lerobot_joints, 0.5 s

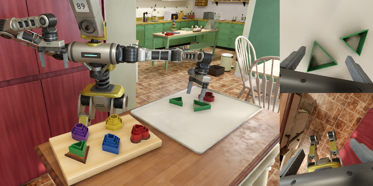R joints 127 36 -90 112 -54 98 -101, 324 -107 252, 0 0 -100, 0 -100 0, 110. L joints 101 120 -89 95 96 -100 -82, 188 599 82, 9 -15 -98, -85 -53 0, 97. Torso joints 402. Base. Camera 1269 465 546, -91 -14 -40, -15 99 1
{"right_j1.pos": 126.8, "right_j2.pos": 36.0, "right_j3.pos": -90.1, "right_j4.pos": 111.8, "right_j5.pos": -54.1, "right_j6.pos": 98.3, "right_j7.pos": -101.4, "right_grip.pos": 100, "left_j1.pos": 101.4, "left_j2.pos": 119.8, "left_j3.pos": -88.6, "left_j4.pos": 94.9, "left_j5.pos": 95.5, "left_j6.pos": -100.4, "left_j7.pos": -81.7, "left_grip.pos": 88, "t1.pos": 402.0, "forward.pos": 0.0, "left.pos": 0.0, "turn_left.pos": 0.0}

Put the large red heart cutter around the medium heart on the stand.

{"right_j1.pos": 126.8, "right_j2.pos": 36.0, "right_j3.pos": -90.1, "right_j4.pos": 111.9, "right_j5.pos": -54.1, "right_j6.pos": 98.3, "right_j7.pos": -101.4, "right_grip.pos": 100, "left_j1.pos": 96.5, "left_j2.pos": 127.6, "left_j3.pos": -86.7, "left_j4.pos": 79.6, "left_j5.pos": 94.8, "left_j6.pos": -98.4, "left_j7.pos": -94.4, "left_grip.pos": 88, "t1.pos": 402.6, "forward.pos": 0.0, "left.pos": 0.0, "turn_left.pos": 0.0}
